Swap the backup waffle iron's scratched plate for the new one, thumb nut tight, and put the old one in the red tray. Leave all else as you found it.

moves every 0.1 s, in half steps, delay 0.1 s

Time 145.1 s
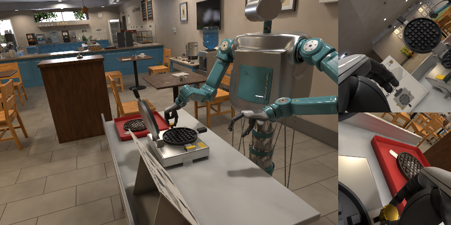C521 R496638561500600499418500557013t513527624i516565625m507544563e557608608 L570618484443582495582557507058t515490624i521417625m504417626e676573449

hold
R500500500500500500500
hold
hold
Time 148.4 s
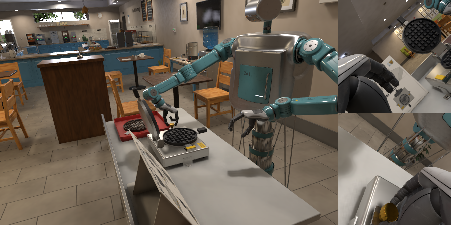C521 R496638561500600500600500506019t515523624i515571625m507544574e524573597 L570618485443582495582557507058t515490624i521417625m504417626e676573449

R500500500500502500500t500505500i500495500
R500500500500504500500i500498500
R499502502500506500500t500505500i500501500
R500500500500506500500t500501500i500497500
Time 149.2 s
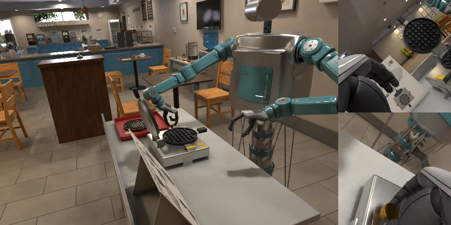C521 R496638561500600500600500493012t515528624i516568625m507544572e524574600 L570618484443582495582557507058t515490624i521417625m504417626e676573449

R499500502500608500500t502514496i502485496m500500497
R497500501499612502500m500500497e527536621
R498500499499614502500t502514496m500500497
R498500499498614499500m500500497
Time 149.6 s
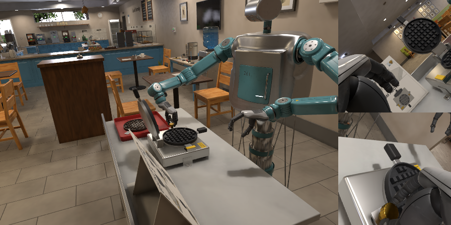C521 R496638562499600501566502425012t515529624i516567625m507544568e528582621 L570618484443582495582557507058t515490624i521417625m504417626e676573449

R497500501497612501500
R500500500497608501500m500500497
R500500500497604501500e543516558
R498500499497600501500
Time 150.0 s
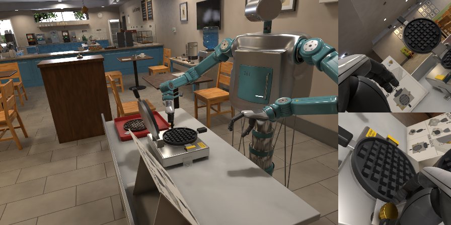C521 R497638562500600501490501400012t515528624i517567625m507544565e536585642 L570618484443582495582557507058t515490624i521417625m504417626e676573449

R498500499500602500500m500501498
R498500499500608500500e549558477
R498500499499614502500
R498500499499614502500
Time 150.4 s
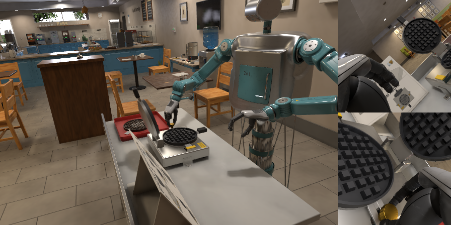C521 R497638562501600500424501435013t515527624i517566625m507545563e546593644 L570618484443582495582557507058t515490624i521417625m504417626e676573449

R497500501502614501500t503516496i500487496
R497500501502614501500
R498500499502614501500
R498500499503614499500e508512376
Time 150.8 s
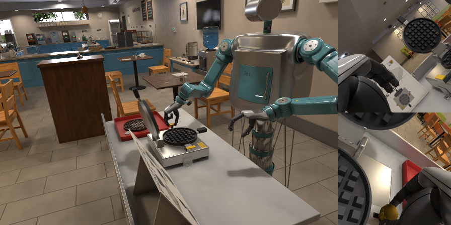C521 R496638562500600499401500513013t515527624i515565625m507545563e555606625 L571618484443582495582557507058t515490624i521417625m504417626e676573449

R498498499503586499500
R498498499503540499500
hold
hold
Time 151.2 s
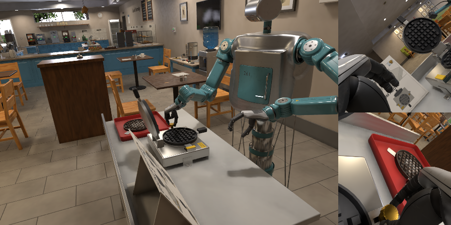C521 R496638562500600499419501558013t514527624i515565625m507545563e557608607 L570618484443582495582557507058t515490624i521417625m504417626e676573449

Rt504516496i502489497
R498500499503492499500t502508499i501495499
R498500499503480499500t499500500i500501500
R498500499500448500500t500499500
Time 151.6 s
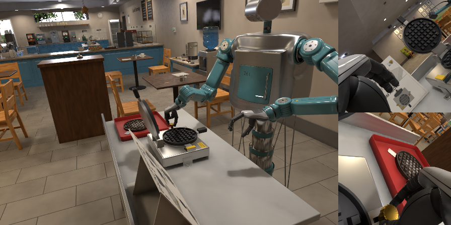C521 R496638562500600500417500556014t515526625i515566625m507545563e557608607 L570618484443582495582557507058t515490624i521417625m504417626e676573449

R498502499500416500500t500499500i500502500
R501502503501400498500t500499500i500502500e483482609
R502502501501396498500t499499499
R502502501501396498500
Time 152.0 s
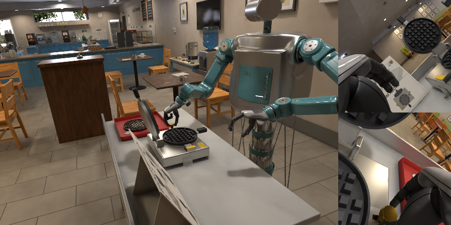C521 R496638562499600500400499500019t515523625i515568625m507545563e555606623 L570618484443582495582557507058t515490624i521417625m504417626e676573449

R503502499501396498500
R503502499499396497500
R502502501499396497500i500501500m500499505
R499500502499396497500m500499506
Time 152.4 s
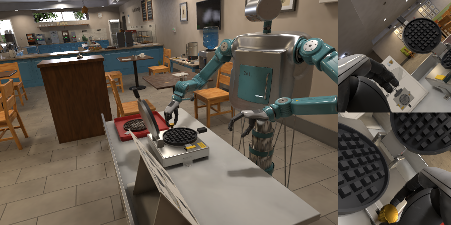C521 R496638561500600501427500431019t515522624i515568625m507545563e548596641 L570618484443582495582557507058t515490624i521417625m504417626e676573449

R499500502499396497500i500502500m500500506
R497500501498396499500m499500506
R497500501498398499500m499500505
R500498500498398499500t500501500m500499504
